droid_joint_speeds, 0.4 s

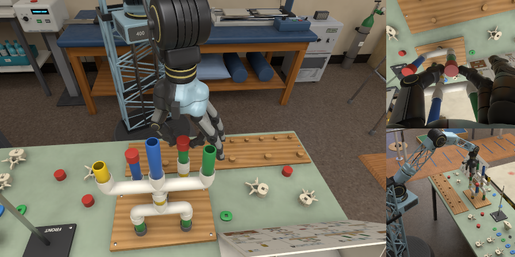R joints 22 42 13 84 -10 54 -59, 803 -178 1011, 1 1 -100, 61 79 1, 28, tips 0 -25 176, 30 94 176, 0 26 177, -30 95 176. Torso joints 536. Base. Camera 1156 -356 1421, -63 37 -69, 49 87 2

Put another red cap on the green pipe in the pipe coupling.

[0.00, 0.01, 0.00, 0.00, 0.00, -0.01, 0.00, 0.91, 0.000, 0.000, 0.000, 0.000, 0.000, 0.000, 0.000, 0.000, 0.000, 0.000, 0.000, 0.000, 0.000, 0.000, 0.000, 0.000]
